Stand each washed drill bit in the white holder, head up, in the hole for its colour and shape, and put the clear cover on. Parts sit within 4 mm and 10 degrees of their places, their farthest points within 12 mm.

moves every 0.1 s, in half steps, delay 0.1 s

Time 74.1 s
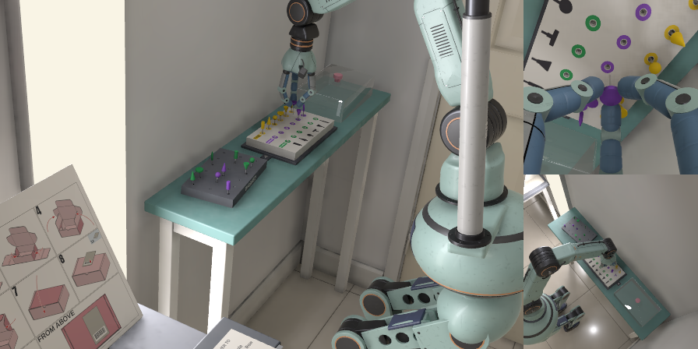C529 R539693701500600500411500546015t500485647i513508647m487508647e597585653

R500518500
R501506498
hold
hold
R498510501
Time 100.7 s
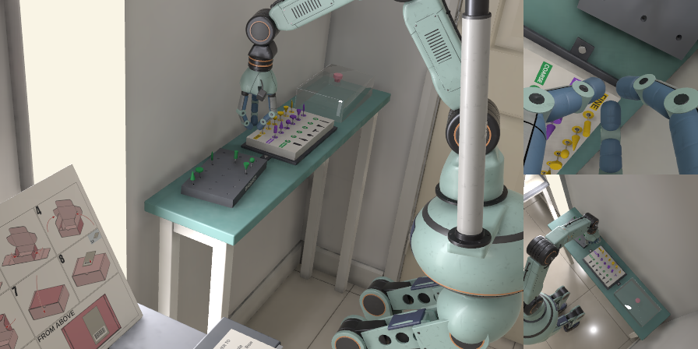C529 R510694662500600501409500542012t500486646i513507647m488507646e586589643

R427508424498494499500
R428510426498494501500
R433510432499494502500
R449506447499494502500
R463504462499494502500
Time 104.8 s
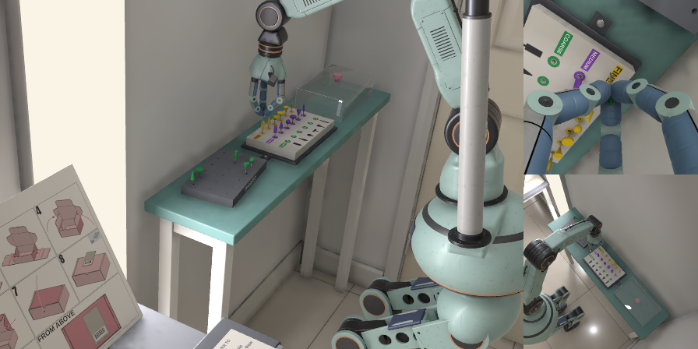C529 R517687671499600500408499540001t500492646i507504646m492505647e591586644

R570500579502504499500
R571500577502504499500
R571500577501504498500
R570500579500504500500
R570500579500504500500
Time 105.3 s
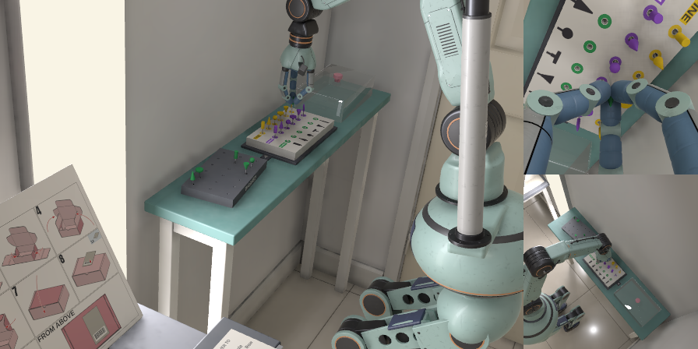C529 R539687695499600500410499544001t500492646i507504646m492505647e600582648

R569504577502504499500
R560518566502504499500
R547532554
R526536531501502498500
R509532511
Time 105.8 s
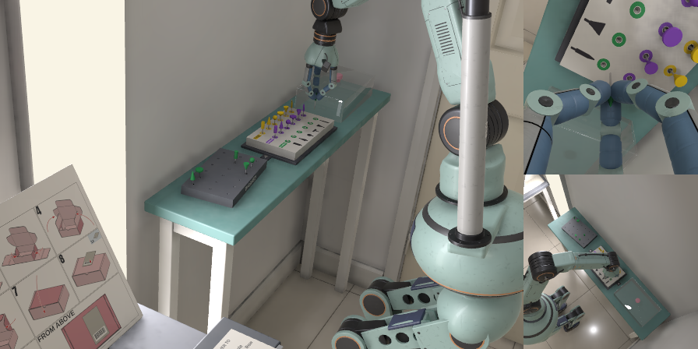C529 R554691712499600500411499546001t500492646i507504646m492505647e602583654

R502520501
hold
hold
hold
Ri496497498m506497497
R500502500
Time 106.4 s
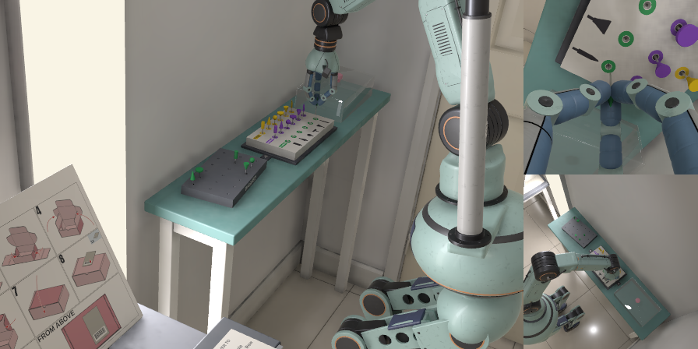C529 R555695713500600500412500547001t500492646i507504646m492505647e601584656

R501510498
R503518497
R502522499
R500524500
R500520500
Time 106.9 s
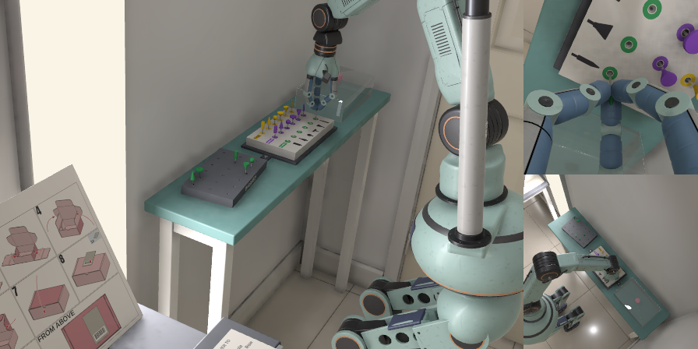C529 R556699713500600500412500547001t500492646i508504647m492505646e600585657

R500516500t500502499i496498498m504497498
Rt500501499i499499499m501499499
R501504498t500499500i501501500m499501500
Rt500497500i503502500m497502500
R500500500t500497500i503502500m497502500
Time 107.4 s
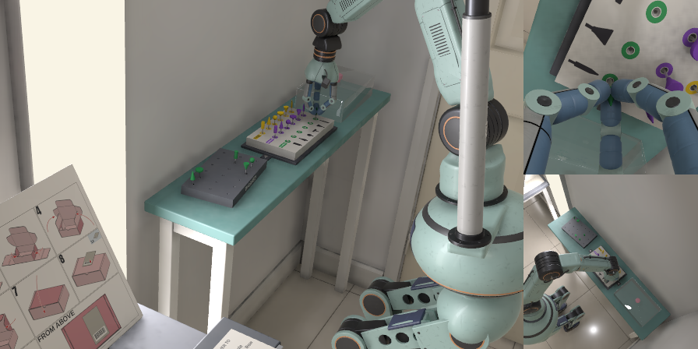C529 R556702713500600500412500547002t500491646i508504647m492505647e599586658

hold
Ri502501500
Rt500499500
R500498500
R500486500
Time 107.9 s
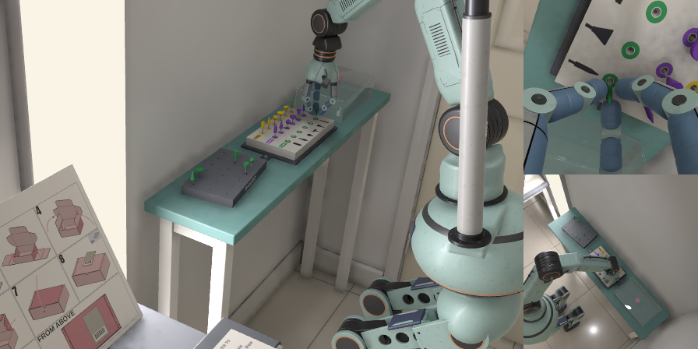C529 R556702713500600500412500547009t500488646i511506647m489507647e599586658

R499472498t500494500i505503500m495502500
R491458483
R479452465i504502500m496502500
R464470437500498500500
R450492414500496500500
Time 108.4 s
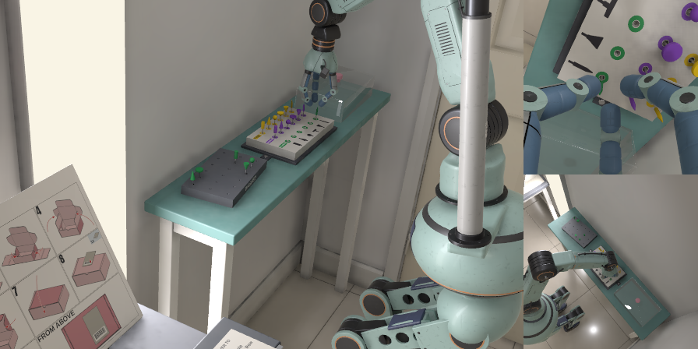C529 R554694709500600501412499547019t500482646i515509647m485508646e602583653

R446504407500496500500
R445506404498496499500
R445506404498496499500
R445506404498496501500
R445506404499496502500
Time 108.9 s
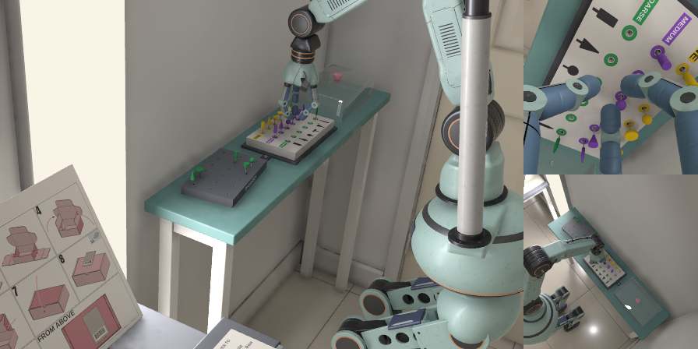C529 R538694681500600501410500543020t500482646i516509647m484509647e600582646

R447506405499494502500
R445506404
R444506406498496499500
R444506406498496499500
R446506407498496501500
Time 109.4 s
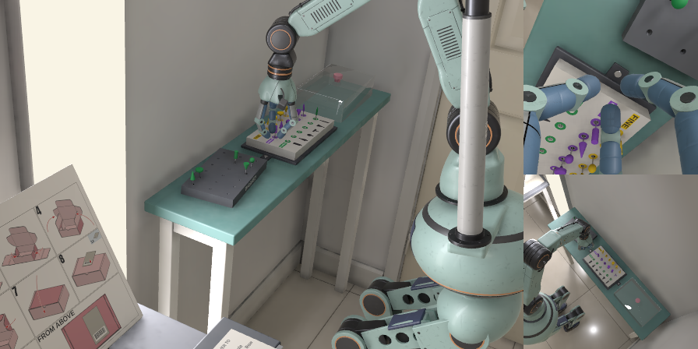C529 R522695654500600501408500539020t500482646i516509647m484509647e594583640

R450506410498496501500
R452506415498494499500
R461504434
R473504452499496502500
R487502475
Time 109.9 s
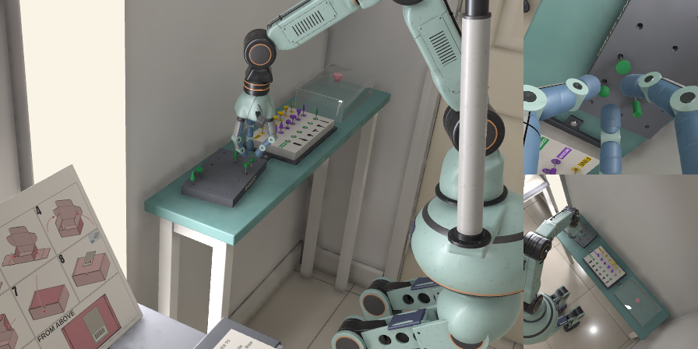C529 R510697632501600501407500536020t500482646i516509647m484509647e584588634

hold
hold
hold
R498512499
R498522499
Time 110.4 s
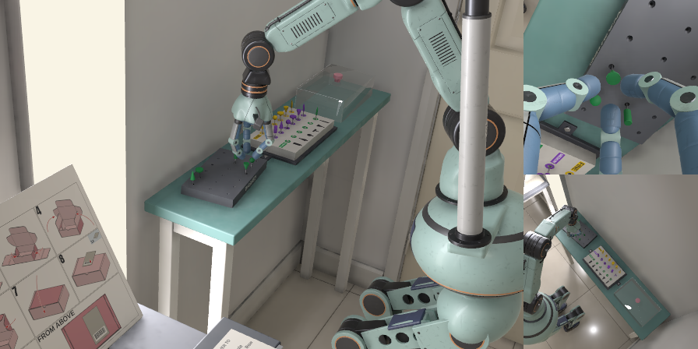C529 R509697630499600501406499535020t500482646i516509647m484509647e583589633

R498526499
R498524499
R500518500
R500510500
R500504500
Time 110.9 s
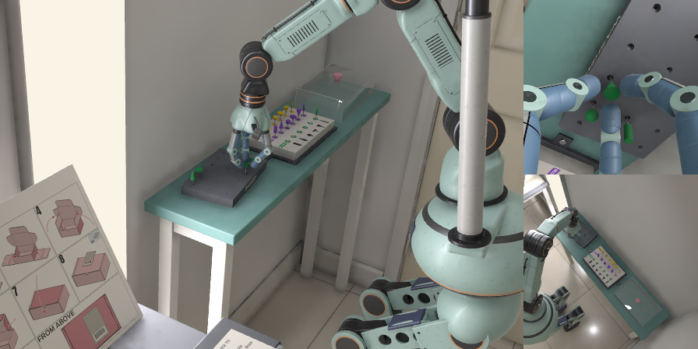C529 R508703630500600500406500535020t500482646i516509647m484509647e580591633

hold
Rt500504500i496498500m504498500
hold
Ri495498500m504498500
Rt500504501i495498500m505497500
Rt500504501i495497500
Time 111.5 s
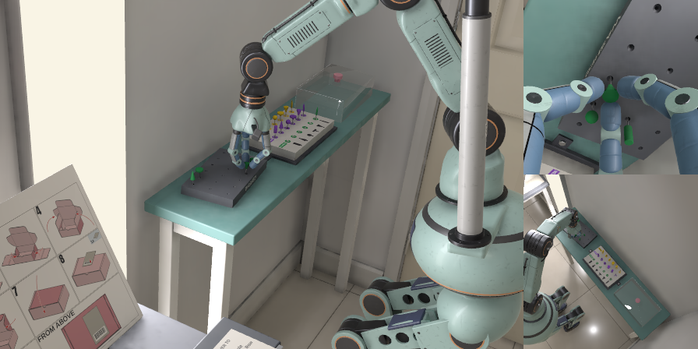C529 R508704630500600500406499535013t500485646i513507647m487507647e580591633

Rt500500499i499499499m501499499
Rt500503497i494497496m505497496
Ri494496496m506497496
R500498500t500504498i494497497
R500488500i495497498
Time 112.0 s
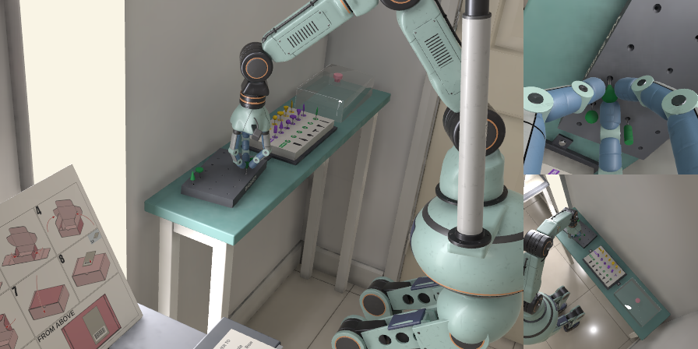C529 R508703630500600500406499535010t500486646i511506646m489506646e580591633

R500472500
R502450501
R505434506
R519438533500502500500
R536452561500504500500
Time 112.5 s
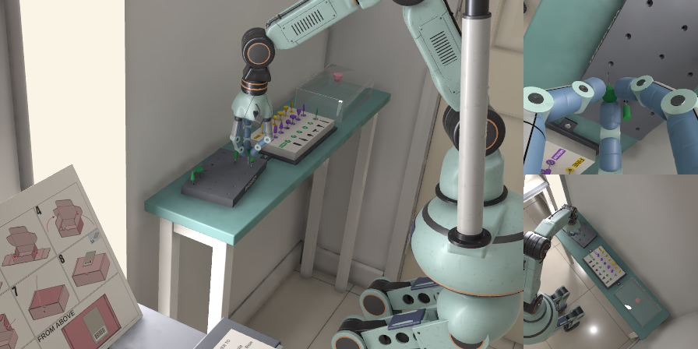C529 R509693631499600500406499535009t500486646i511506647m489506646e585587633

R547474581501504498500
R551492588501504498500
R551500588500504500500
R552500591500506500500
R552500591
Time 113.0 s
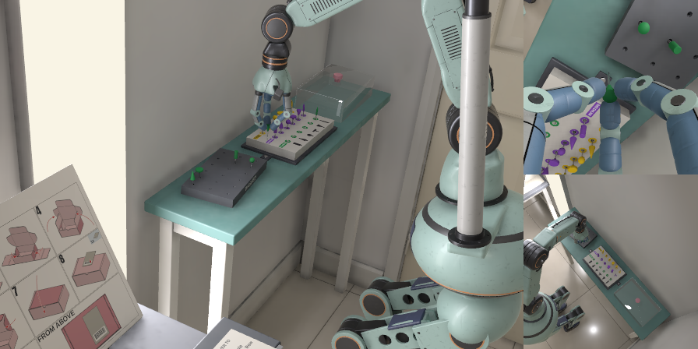C529 R521687652499600500408499538009t500486646i511506647m489506646e597582638

R553500589502504499500
R553500589502504499500
R550500590501504498500
R550500590501504498500
R551500588502504501500
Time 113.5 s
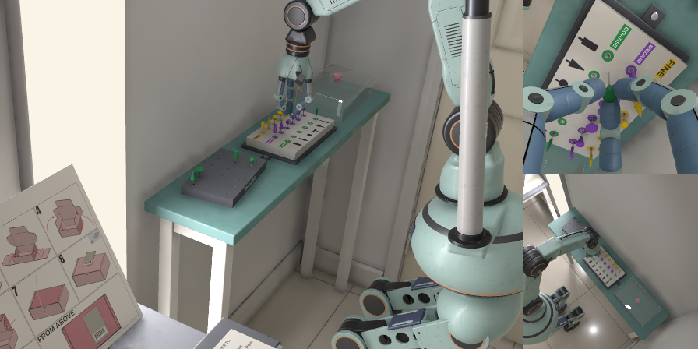C529 R536686677499600500409500542009t500486646i511506647m489506646e603580643

R553500589502504501500
R551504588502504499500
R542518575502504499500
R533532558501504498500
R517536532
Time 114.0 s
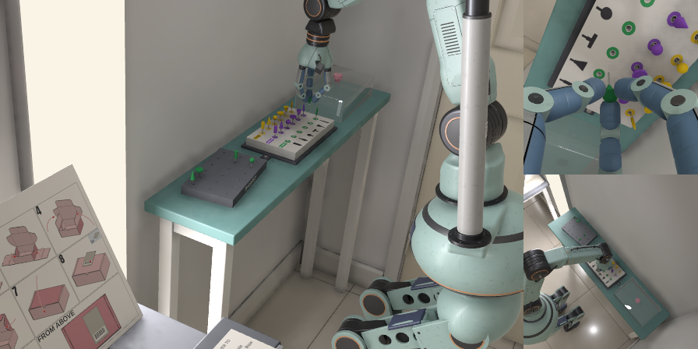C529 R549688700499600500411499545009t500486646i510506647m489506646e604581648

R505532512
R502520501502500501500
hold
hold
hold
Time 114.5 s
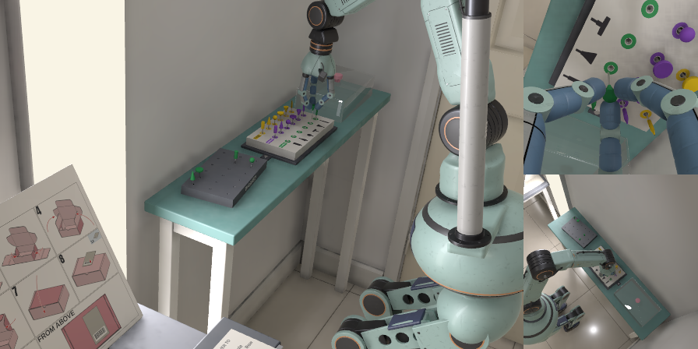C529 R552695705500600500411500546009t500486646i510506647m489506646e602583652

R496504501
R493510502
R495514503
R500514500
R502516499
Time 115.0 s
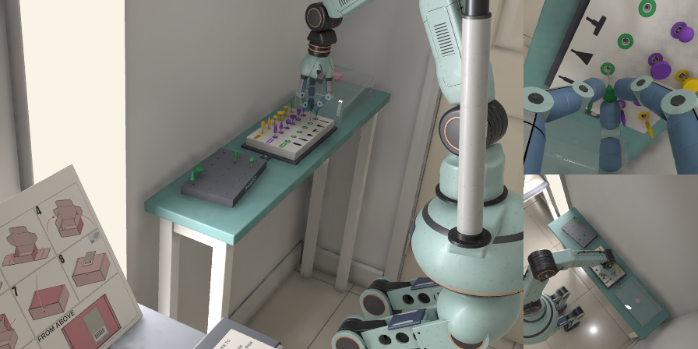C529 R551696705500600500411499546009t500486646i510506647m489506646e601584653

R500518500i495497497m505499498
R500518500
R502516501t500503499i496498498m503499499
Rt500501500i499499500m501499500
R500502500t500499500i501501500m499500500
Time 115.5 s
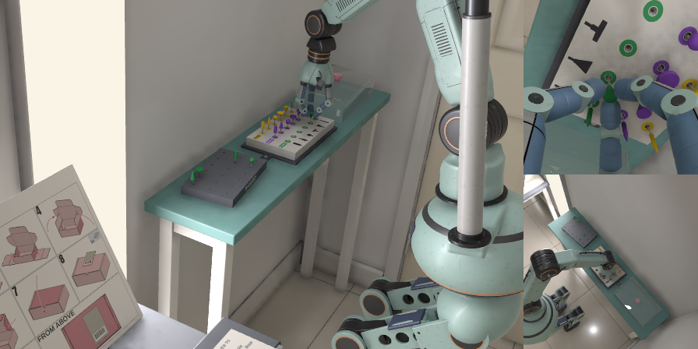C529 R551701705500600500411500546009t500486646i510506646m489506646e599585655

Rt500497500i503502500m497501500
Ri502501500
hold
R500498500i503501500m499501500
R500488500m499501500
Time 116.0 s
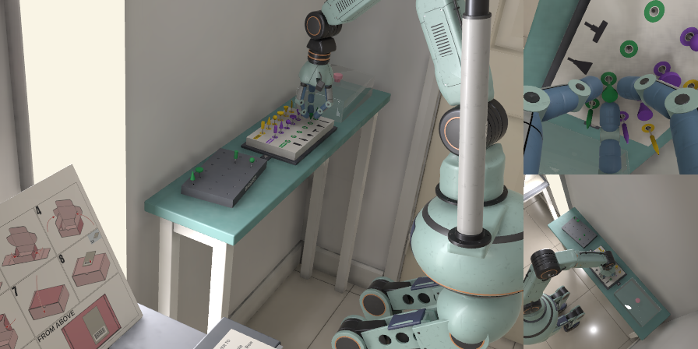C529 R551701705500600500411499546015t500483646i513507647m486507646e599585655

R499476498t500496500i505503500m497503500
R491462487
R478456475m497502500
R459472450i501501500
R443490431
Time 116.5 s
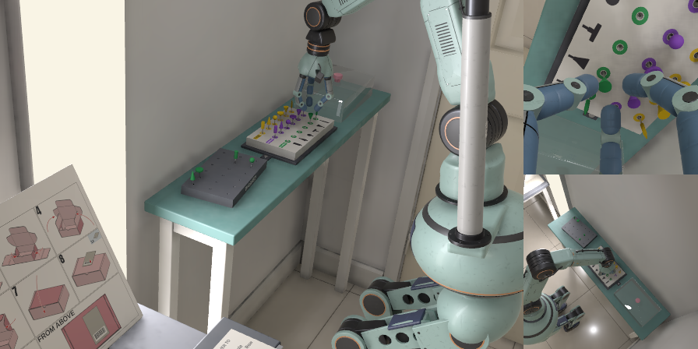C529 R549694702500600501411499546024t500480646i518510647m483510646e601583651

R435500422500498500500
R434504422500496500500
R435506422498496499500
R435506422498496501500
R434504422499496502500
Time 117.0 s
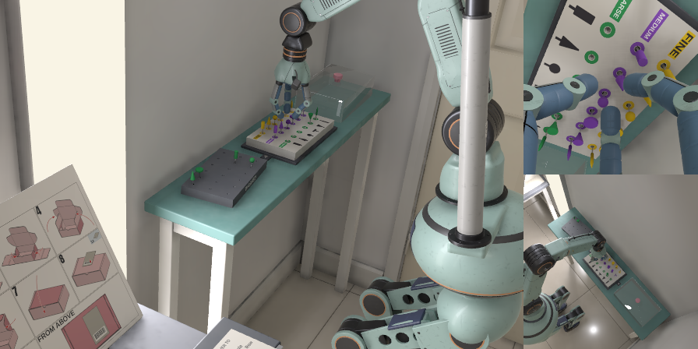C529 R532693682500600501410500544025t500479646i518510647m482510646e596583646

R434504422499496502500
R434504422498496501500
R435506422498496499500
R435506422
R435504422499496502500
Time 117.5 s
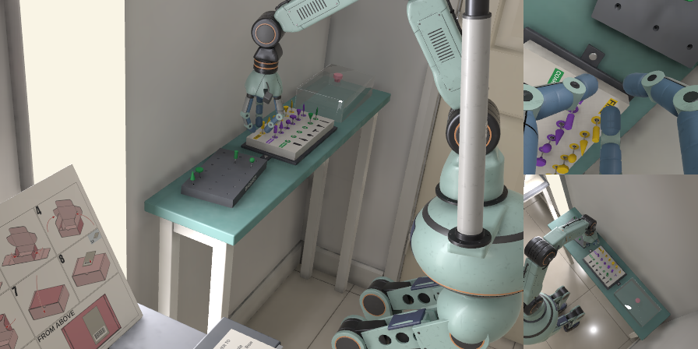C529 R514695660500600501409500541025t500479646i518510647m482510647e587588642

R435504422499496502500
R434504422
R433504424498496501500
R435504424
R439506425500496500500
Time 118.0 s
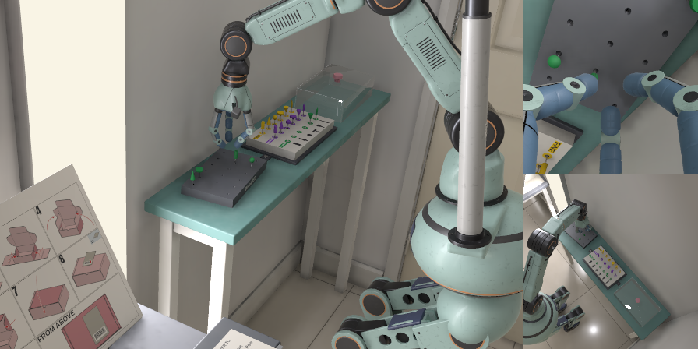C529 R495696638500600501408500538025t500479646i518510647m482510647e574596635

R443504431500496500500
R455504447499496502500
R469502464499496502500
R485500481
hold
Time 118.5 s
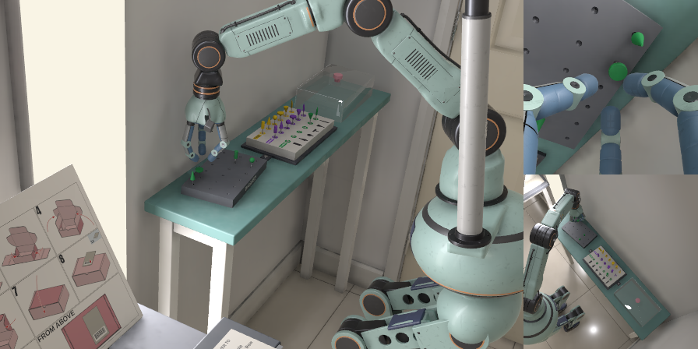C529 R482697622500600501406500535025t500479646i518510647m482510647e564606628

hold
hold
R498516501
R497532503
R497538503
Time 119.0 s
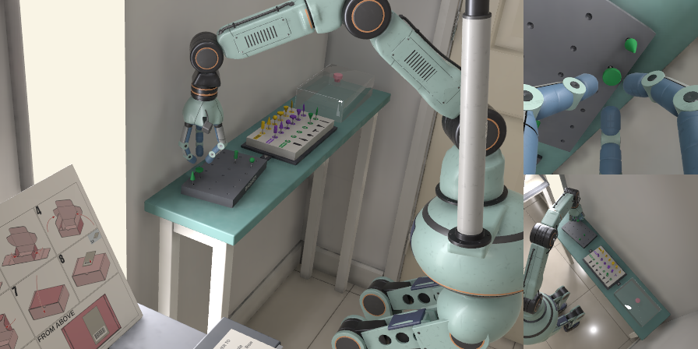C529 R481698621500600501406499535025t500479646i518510647m482510647e563607628

R499532502
R500520500
R500512500
hold
hold
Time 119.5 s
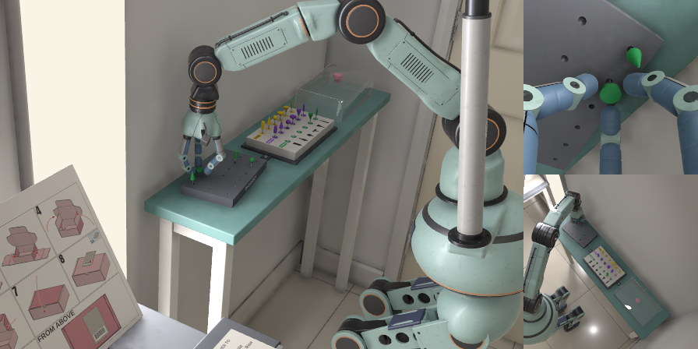C529 R481705622500600501406500535025t500479646i518510647m482510647e561609628

Rt500504501i495497500m504498500
hold
Rt500504500m504498500
Rt500506500i495497500m504498500
Rt500506500i497498500m505497500
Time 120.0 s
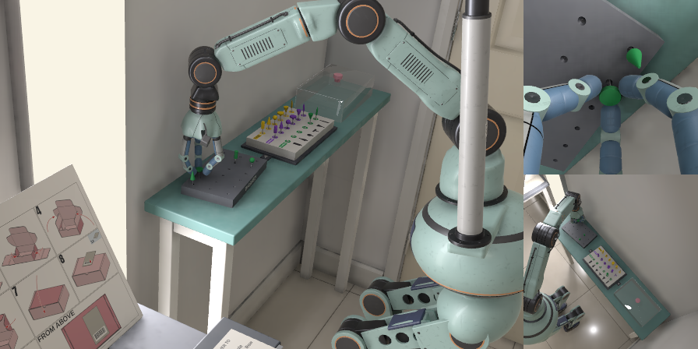C529 R481705622500600501406499535018t500483647i514508647m485509647e561609628

Rt500503499i496498498m504498498
R500498500t500504497i493496496m506496496
R500488500
R500472500m505497497
R502448501i495497497
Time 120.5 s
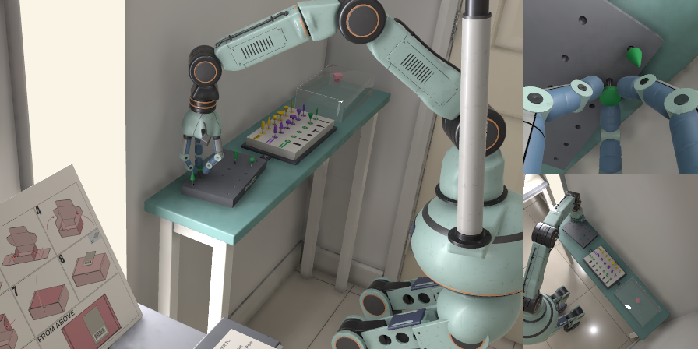C529 R481705622500600501406500535014t500484647i513507647m486508647e561609628

R507432506
R528436531500502500500
R550452557500504500500
R564474573500504500500
R569492577500504500500
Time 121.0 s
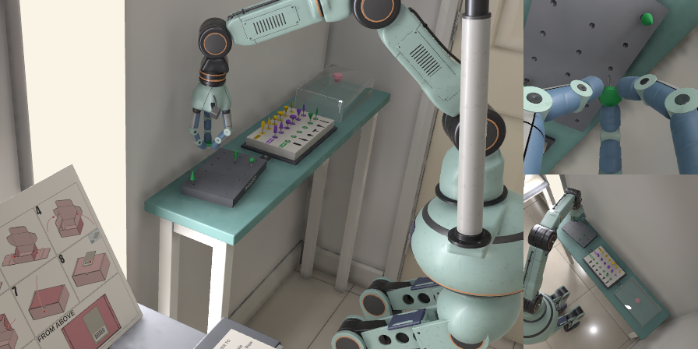C529 R487689628499600500407499536014t500484647i513507647m486508646e570599631

R570500579501504498500
R570500579501504498500
R570500579501504498500
R570500579501504498500
R570500579501504498500
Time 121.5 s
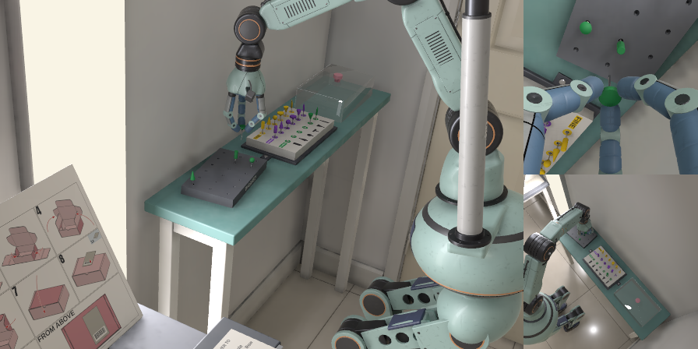C529 R504688648499600500408499539014t500484647i513507647m486508646e585588639

R568500579500504500500
R570500579500504500500
R570500579501504498500m506498497
R568500581502504499500
R568500579502504499500
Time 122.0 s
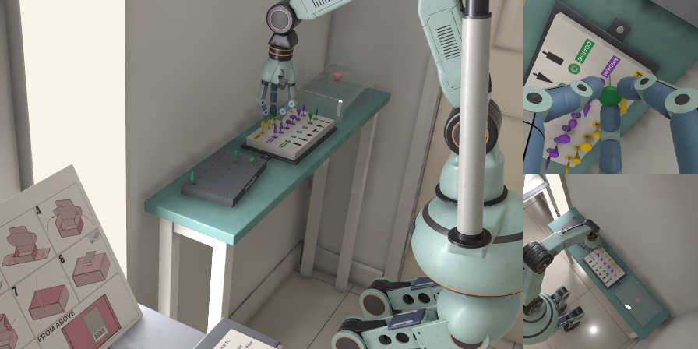C529 R524688670499600499409499542014t500484647i513507646m486508646e596583643

R571500577
R568504579501504498500
R559518570
R545532553502502501500
R526536531502502501500
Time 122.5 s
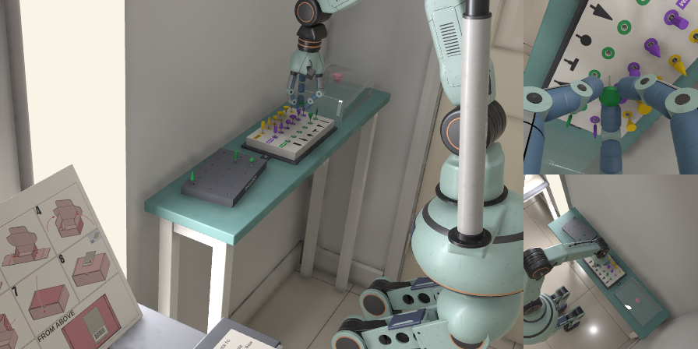C529 R544690693499600500411500546014t500485646i513507647m487508646e602581647

R508532509
R500520500
hold
hold
hold
hold
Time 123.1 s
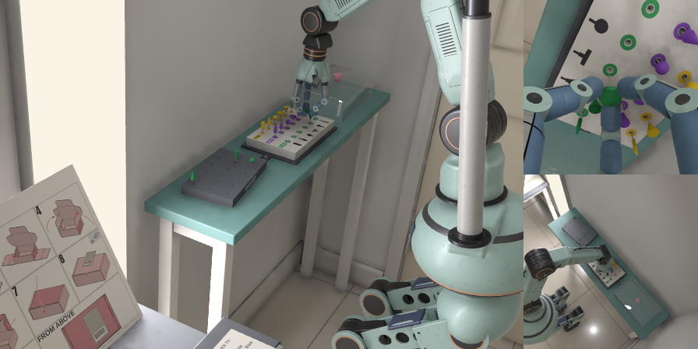C529 R548697697499600500411499546014t500485646i513507647m487508646e601583650

R498510499
R498520499
R498524501
R500522500
R500520500
